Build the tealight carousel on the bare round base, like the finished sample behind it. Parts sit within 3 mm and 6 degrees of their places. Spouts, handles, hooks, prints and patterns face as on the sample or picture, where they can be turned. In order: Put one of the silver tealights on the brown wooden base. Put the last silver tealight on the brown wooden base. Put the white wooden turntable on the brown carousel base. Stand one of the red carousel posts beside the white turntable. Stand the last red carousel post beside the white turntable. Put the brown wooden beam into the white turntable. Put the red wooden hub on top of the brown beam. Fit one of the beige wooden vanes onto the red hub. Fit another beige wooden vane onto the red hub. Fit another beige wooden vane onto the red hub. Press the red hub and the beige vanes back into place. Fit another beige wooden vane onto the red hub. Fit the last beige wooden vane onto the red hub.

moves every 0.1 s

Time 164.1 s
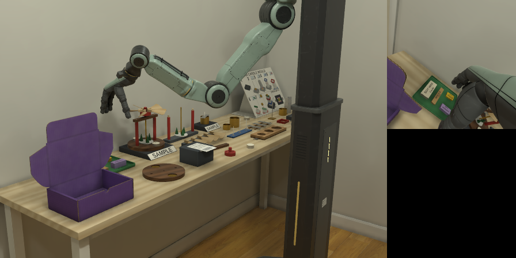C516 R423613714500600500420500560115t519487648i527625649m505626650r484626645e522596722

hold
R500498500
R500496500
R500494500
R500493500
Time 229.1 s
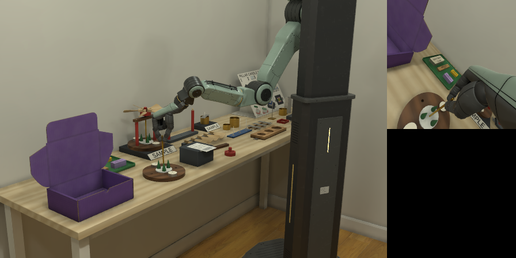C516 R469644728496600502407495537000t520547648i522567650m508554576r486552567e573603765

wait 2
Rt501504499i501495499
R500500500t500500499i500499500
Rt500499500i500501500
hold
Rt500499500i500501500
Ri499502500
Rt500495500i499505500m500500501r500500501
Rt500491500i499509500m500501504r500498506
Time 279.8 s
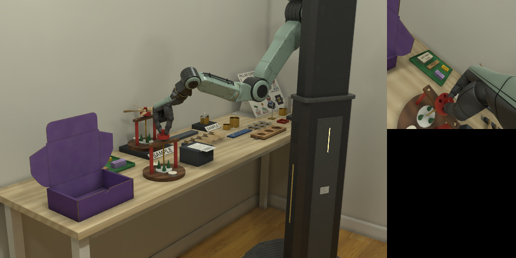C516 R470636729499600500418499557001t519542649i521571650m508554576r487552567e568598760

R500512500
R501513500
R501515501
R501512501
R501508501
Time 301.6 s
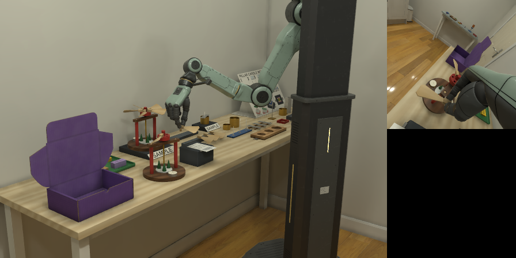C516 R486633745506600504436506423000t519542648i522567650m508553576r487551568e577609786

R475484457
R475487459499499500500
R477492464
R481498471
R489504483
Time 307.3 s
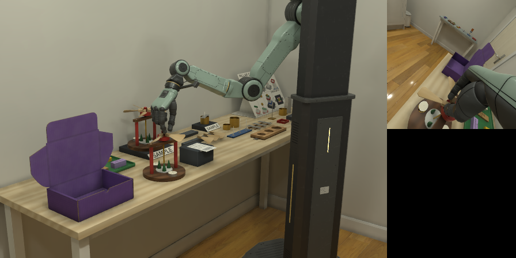C516 R474633724506600499437503423003t519540648i521573650m508552584r487550577e564600776

Rr500499503
hold
Rm499500503
hold
Rm500500503
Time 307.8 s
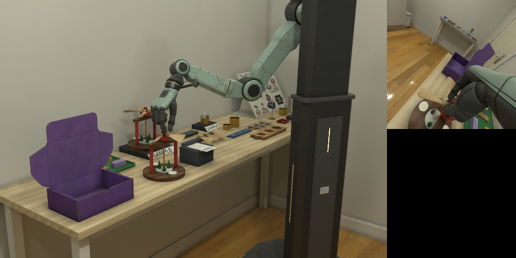C516 R474632724506600499437503423003t519540648i521573650m508552588r487549580e564600776

R500501500
hold
hold
hold
R500495500t500496500i499504500
R502490502t500494500i499506500
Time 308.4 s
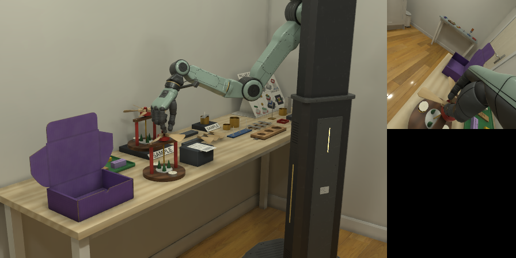C516 R474632724506600499437503423004t519539648i521573650m508552590r487549580e564600776

R507489510
R513491521
R520498531501500500500
R525507538
R527512542500501500500
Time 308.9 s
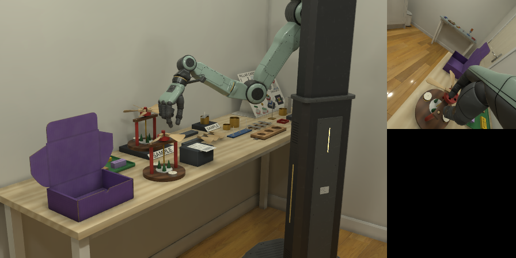C516 R482630737505600500437503423012t519534648i520578650m508552590r487549580e571606782

R526514543
R524516543
R523516544501500499500
R522516545
R521515545501501500500
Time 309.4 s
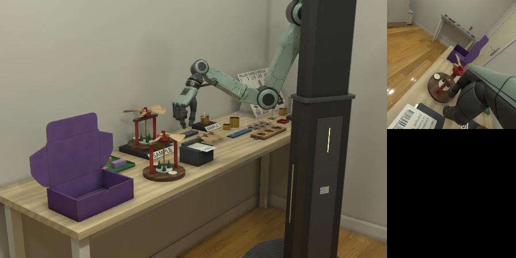C516 R496638762505600500436503424012t519534648i520578650m508552590r487549580e587614792

R519515546502501500500
R517516546
R515516547
R512515548501501500500
R510515549
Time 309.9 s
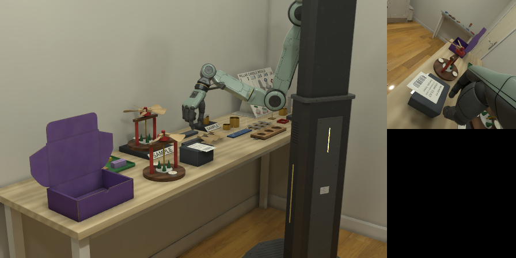C516 R505646788504600501434503425012t519534648i520578650m508552590r487549580e598617799

R509515549502501500500
R507515549
R505515549
R503515549
R501515549502501500500
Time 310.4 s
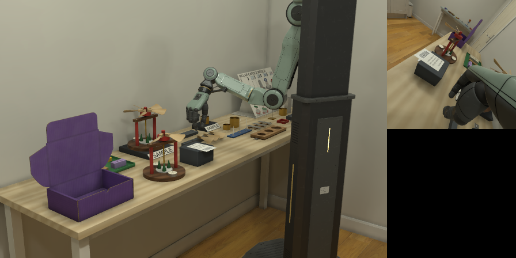C516 R508655815504600502434504425012t519534648i520578650m508552590r487549580e598616805

R500515549
R500515548
R499518547501501500500
R498521542
R499524528
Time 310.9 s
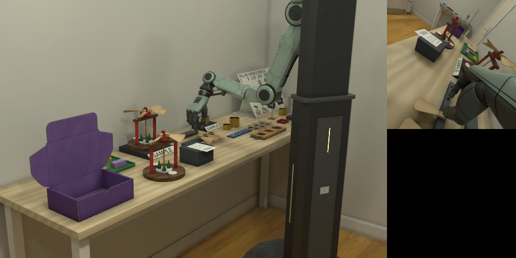C516 R508665841504600502432504426012t519534648i520578650m508552590r487549580e592613815

R500525514502500500500
R500520504
R500512500
R500506499
hold
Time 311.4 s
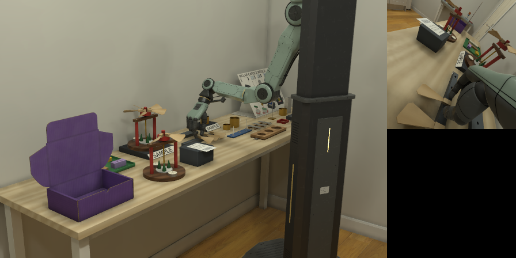C516 R508674845504600504432505426012t519534648i520578650m508552590r487549580e591612817

hold
hold
R500499500t500503500i500496500
R499499500t500505500i500495500
Ri501495500
Rt500504500i501494500
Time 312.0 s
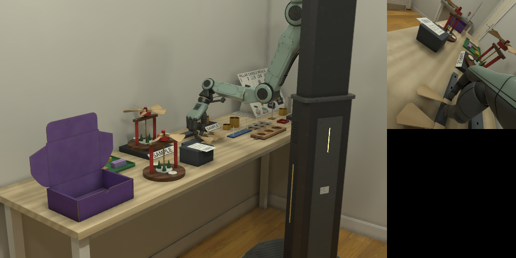C516 R508674845504600504432505426005t519538648i521574650m508552590r487549580e591612817

Rt500503500i501495500
Rt500503500i500495500
Rt500503500i500494500
Rt501500500i500498499
Rt501507498i502492497m500500498r500500499
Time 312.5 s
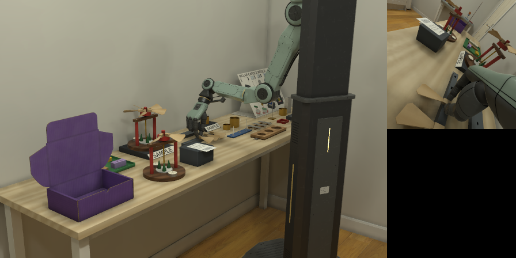C516 R508674845504600504432505426001t519540649i522568651m508552590r487549580e591612817

Rt502515495i503486494m500499496r500500496
Rt502519493i503483493
R500495500m500500496r500500496
R501490500t502518494i503483493m500500496r500500497
R500486500m500500496r500500497
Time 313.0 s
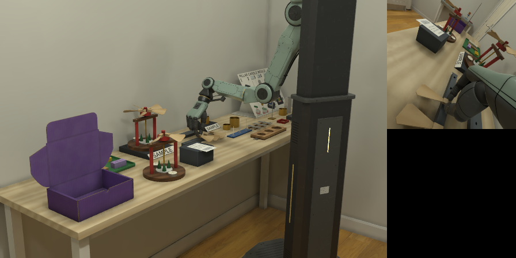C516 R508672845504600504432506426000t519542648i522567650m508552584r487549575e591612817

R499483498m500500496r500500497
R497480491500499500500m500500496r500501497
R495479482500496500500
R491480469499492499500m500500497r500501497
R488483458499488499500
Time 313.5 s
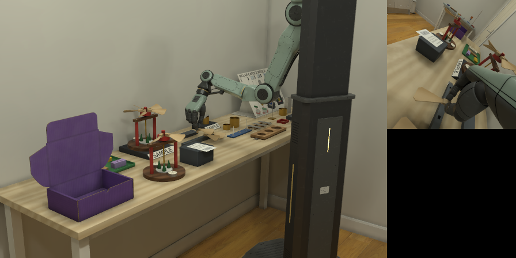C516 R506661837503600504437505422000t519542648i524567650m508552579r487550570e590613815

R486484453500485499500t504518494m500501498r500501497
R486484452500484499500
R486484453499483499500
R486484453499483499500m500502499r500501500
R486484453499484499500
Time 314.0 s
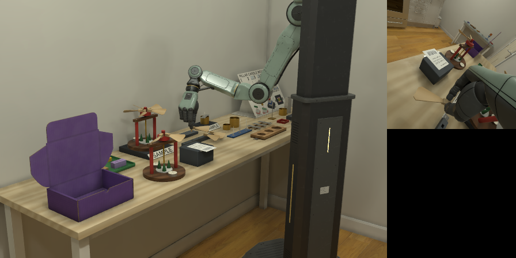C516 R498652811504600506464507407000t519542648i524567650m508553577r487551567e581610809

R486484453499484500500
R486484453500483500500
R486484453500483499500
R486484453500484499500
R486484453499484499500t505518494
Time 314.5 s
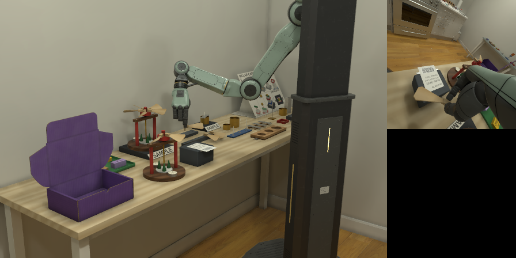C516 R490643784503600508496508400000t519542648i524567650m508554576r487552568e567604801

R486484453499484500500
R486483453500484500500
R487484453500484499500
R487484453500484499500
R486484453500484500500
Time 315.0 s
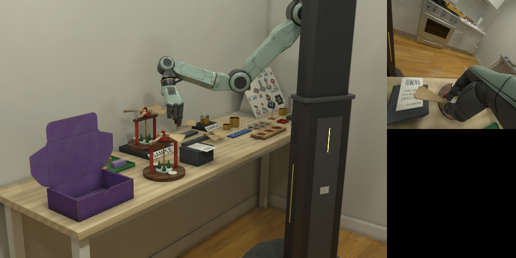C516 R482635758502600509527509404000t520542648i524567650m508554576r487552568e552592788

R486483453500484500500
R487483454500485500500
R487485456500486500500
R490493464500491501500
R493502474500495501500
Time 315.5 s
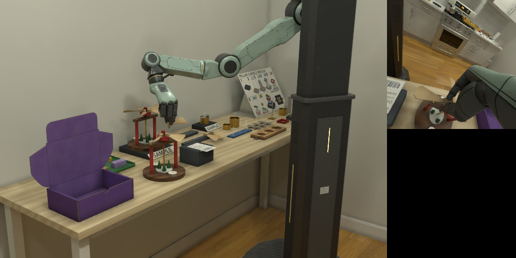C516 R475627733500599511552509415000t520542648i524567650m508554576r487552568e538572772

R496508487t506518494i501484494
R498509496
R500507501
hold
hold
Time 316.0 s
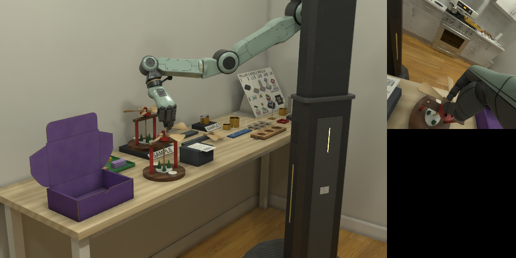C516 R474631730499599511553509416000t523542648i523567650m508554576r487552568e536569770

hold
R500501500500499500500
R499501500500497499500t502518494
R499502499500495499500
R499502499500495500500
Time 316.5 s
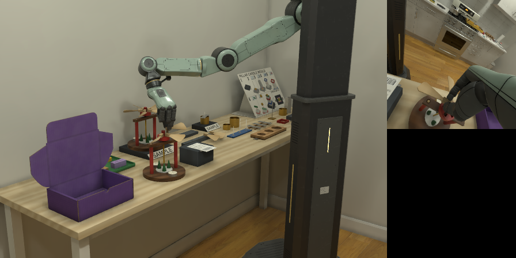C516 R474631730500599511557509418000t522542648i523568650m508554576r487552568e534566769

R499504499500496500500
R499505500
R500505501
R500504500
R500503500
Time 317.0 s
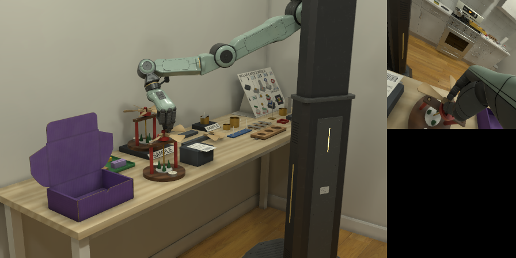C516 R473634729499599510560509420000t522543648i523568650m508554576r487552568e533562769

hold
hold
R500499500
R501496500
R501494500
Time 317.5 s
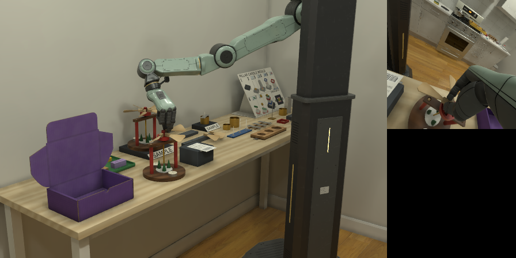C516 R473633729499599511560509420000t522543648i523568650m508554576r487552568e533563769

R500492500
Rt501517494i502482493
hold
hold
R500499500
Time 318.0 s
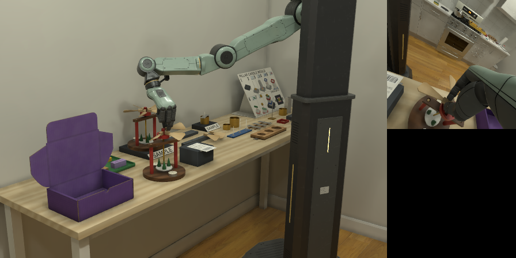C516 R473631729499599511560509420000t521543648i522568650m508554576r487552568e533563769

hold
R501498500
Re501509500
Re501515500
Re500518500
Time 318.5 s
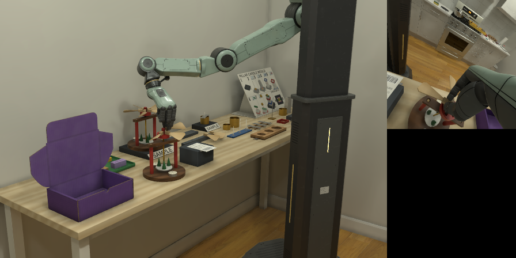C516 R473631729499599511559509420000t521543648i522568650m508554576r487552568e534567769

Re500517500
R500500500e499515500
R500500500e499511500
Re499507500
hold
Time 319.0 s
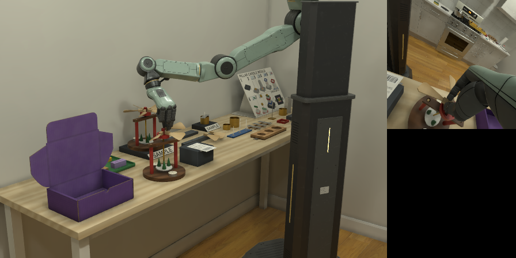C516 R473631729499599510560509420000t521543648i522568650m508554576r487552568e534574769

hold
hold
hold
R501498500
R501496500500501501500
R501499500
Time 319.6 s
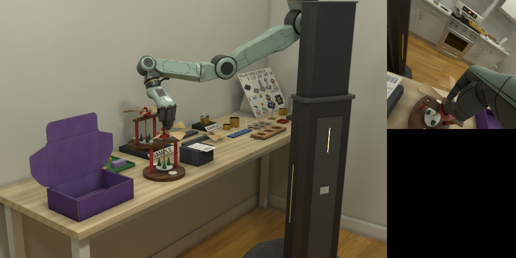C516 R473630729499599511559509420000t521543648i522568650m508554576r487552568e534575769

R501503500
R500504500
R500505500
hold
R500504501
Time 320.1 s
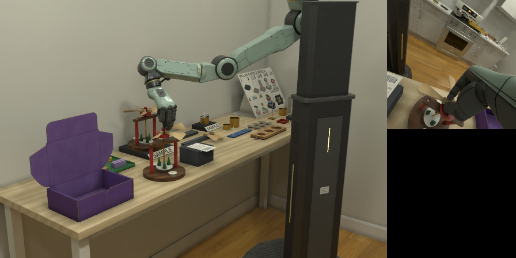C516 R473631729498599510559509420000t521543648i522568650m508554576r487552568e534576769

Rt501517494
hold
hold
R499502500499500498500
R499502500499500497500
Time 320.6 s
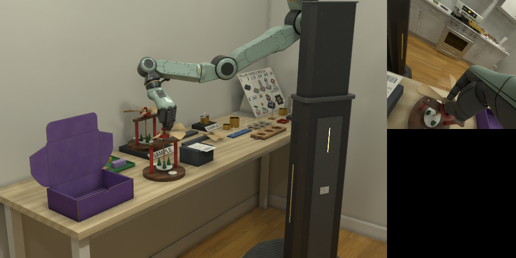C516 R473632729499599510559509420000t521543648i522568650m508554576r487552568e534574769

R498503501500500497500
R499504501500499497500
R500507501
R501509501
R501510502
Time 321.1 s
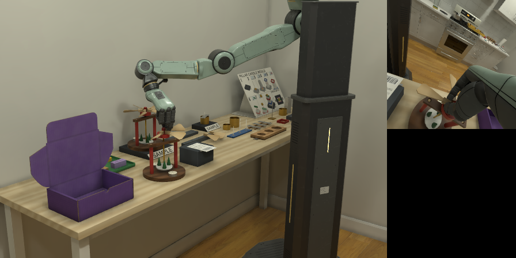C516 R473634730504599510560506420000t520543648i522568650m508554576r487552568e531569769

R501509502
R501512502
R501515501
R500517501
R500520502
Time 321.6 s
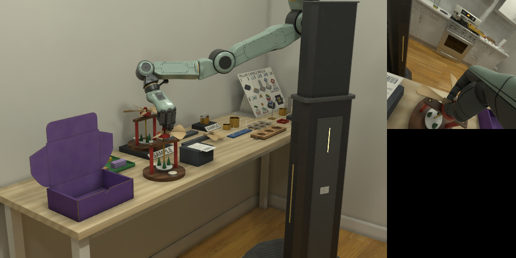C516 R474634730503600509560505420000t520541648i523566649m508554576r487552568e531569769

R500523502
R500525502
R499522502
R499518502
R499513502
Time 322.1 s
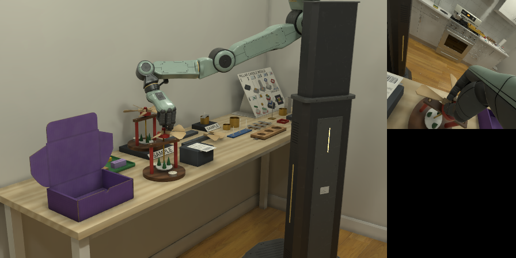C516 R474634730503600509560505420000t520541648i523566649m508554576r487552568e531568769

R499510501
R500509501
hold
hold
hold
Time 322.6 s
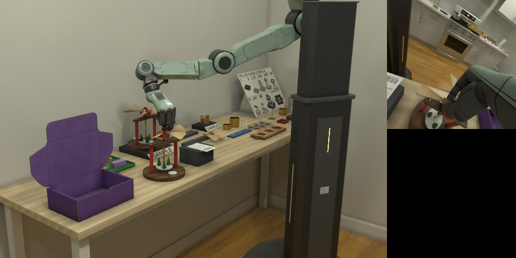C516 R474634730503600509560505420000t520541648i523566649m508554576r487552568e531569769

R499509501t501514496i502487495
Rt500505499i500496499
Rt500499500i500501500
R501509502
R502508503i500502500
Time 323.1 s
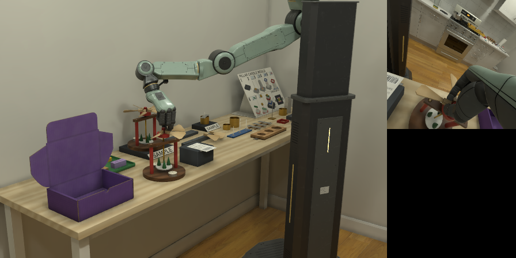C516 R474634730503600509560506420002t520539648i523566649m508554576r487552568e531569769

R502505503t501500500
R501501502
R501498502
R501495502
R502495501
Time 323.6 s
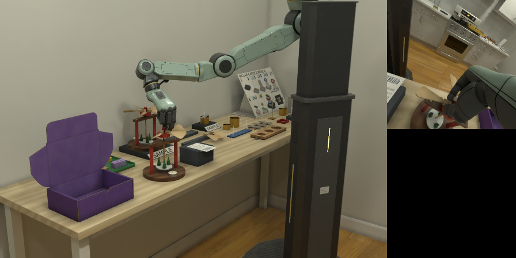C516 R474633731503599510560506420003t521539648i522568649m508554576r487552568e532573770

hold
Rt500501500m500500501r500500501
Rt499501500i499503500m500501504r500498505
Rm500498508r500499506
Ri499503501r500498506
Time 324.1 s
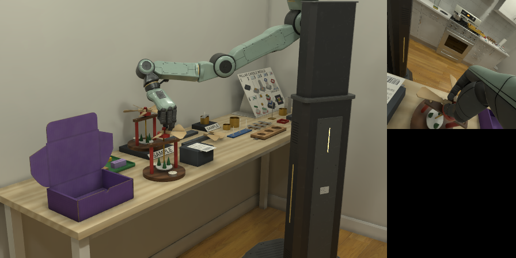C516 R474633731503599510560506420003t520540648i522570649m508554580r487550572e533573770

Ri499502501m500500504r500499505
R500498500t500495500i499506500m500500503r500499505
R500493500i499505500r500499504
R500489500500502500500m500500503
R500487500499505500500m499500503
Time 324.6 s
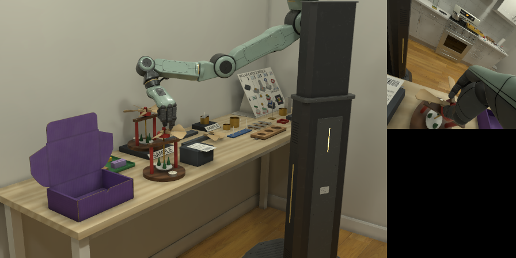C516 R474629731504599509558506419010t520535648i521577650m508553587r487548579e533573770

R501489499499511500500i500501500r500500501
R501493498500518501500m500500502
R502497496499523501500m500500502
R502499494499526501500
R502500494499527502500
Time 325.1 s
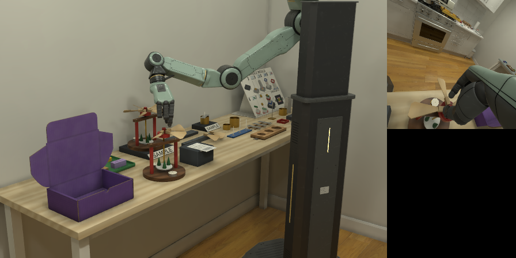C516 R475626729505600507521505402011t520535648i521577650m508553590r487548580e540587774

R502501494500528502500
R502502494500528502500
R502503494500527502500
R502504494500527502500
R502504494500527502500
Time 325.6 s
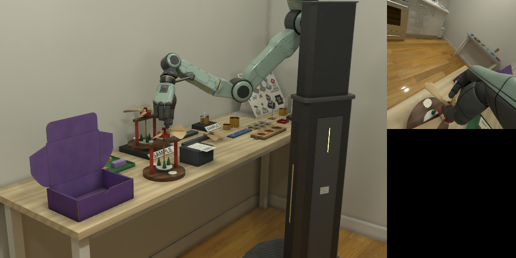C516 R476627725504600504468505405011t520535648i521577650m508553590r487548580e553601775

R502504496500524502500
R501504497501520501500
R501505498501515501500
R500505499500509501500
R500504500500505500500
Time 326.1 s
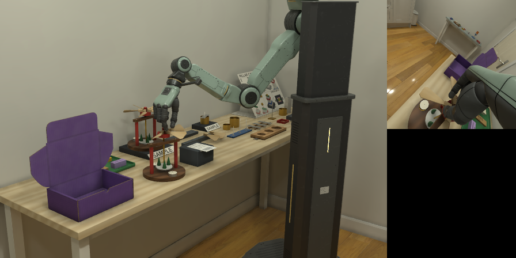C516 R476630724503600504442505419011t520535648i521577650m508553590r487548580e561608774

hold
hold
hold
R500505499
R500509499501500501500
R500510501
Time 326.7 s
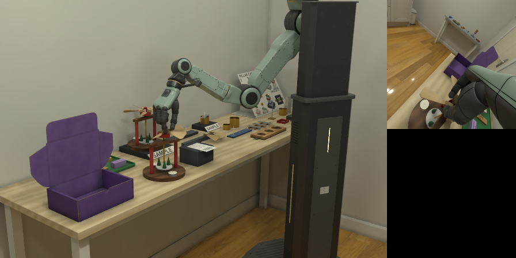C516 R476632724503600504441505420011t520535648i521577650m508553590r487548580e562609774

R499508501
R499504501
hold
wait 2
Rt500502500i500497500
Rt499504500i500495500
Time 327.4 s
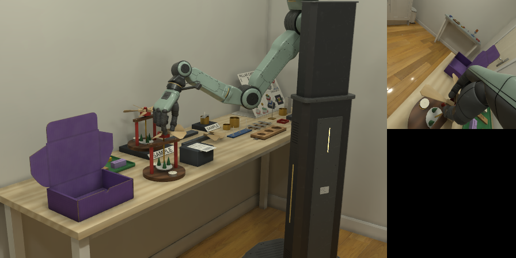C516 R476634724503600505441505420010t520535648i521577650m508553590r487548580e563609774

hold
Rt500503500i501495500
Rt500503500i500495500
Ri500495500
Rt500500501i500495500
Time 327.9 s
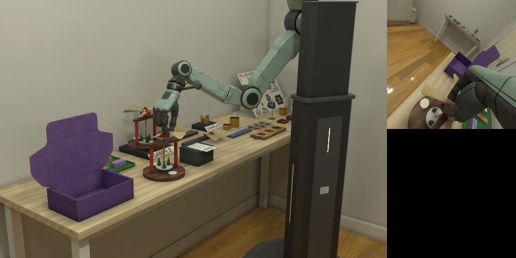C516 R476634724503600505441505420002t519540648i521570650m508553590r487548580e563609774

Rt500499500i500497500
Rt501504499i501495498m500500499r500500499
Rt501509497i501493497m500499496r500500496
Rt501510497i501492497
Rt501510497i501491497m500500496r500500496
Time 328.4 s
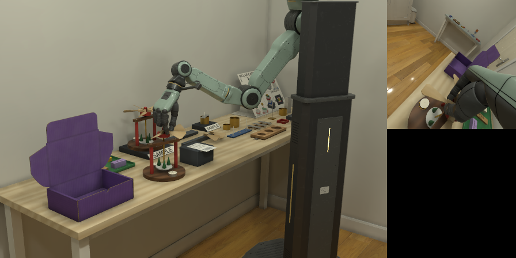C516 R475634724503600505441505420000t519541648i522568650m508552587r487548577e563609774

Rt501509498m500500496r500500497
Rm500500496r500500497
Rt501505499i501495498m500500496r500500497
Rm500500496r500501497
Rm500500496
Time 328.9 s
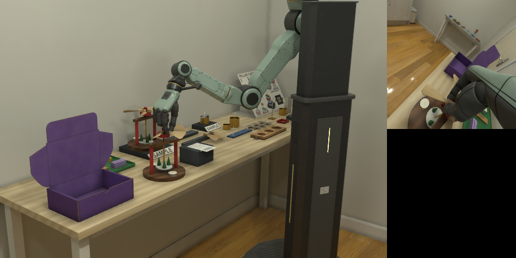C516 R475634724503600505441505420000t519541648i522568650m508553581r487549572e563609774

Rm500501497r500501498
hold
hold
R500498501499500499500
hold
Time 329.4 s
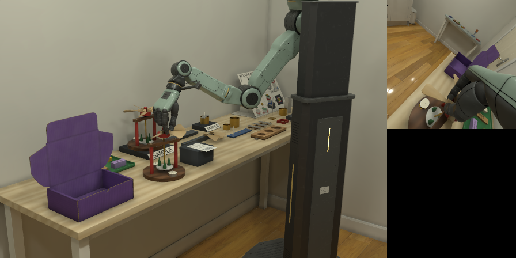C516 R475634724503600504441505420001t519541648i522568650m508554578r487550570e562609774

R499498502498500499500
R500498501
hold
R501499500500500499500
hold
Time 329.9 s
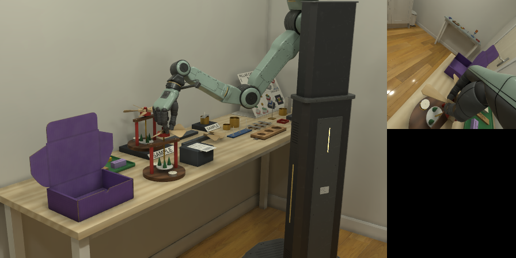C516 R475633724505600502441505419001t519541648i522568650m508554578r487550570e562609775

hold
hold
R500500500500500501500
R501501500501500501500
R501501500501500501500
R501500499501500502500
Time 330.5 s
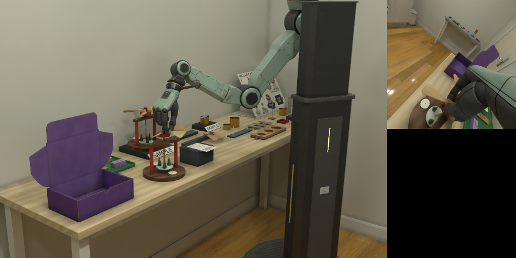C516 R475634725504600503441505420001t519541648i522568650m508554578r487550570e562609775

hold
hold
hold
hold
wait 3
R501499500
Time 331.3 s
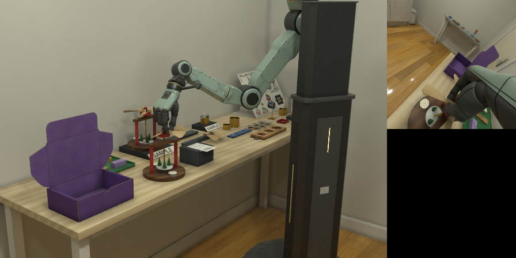C516 R476634724503600504441504420001t519541648i522568650m508554578r487550570e563609775

R501499500500500501500
R501500499501500501500
R501500499501500501500
R501500500
R501501500
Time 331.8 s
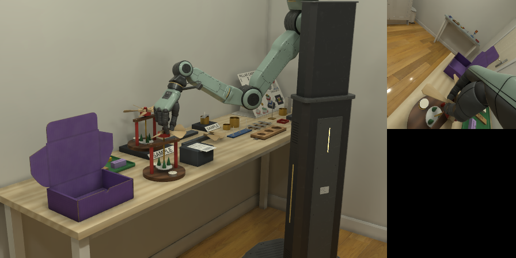C516 R476634724501600505441504420001t519541648i522568650m508554578r487550570e563610774

R500502500
R500503500
hold
hold
hold
R500501500501500499500
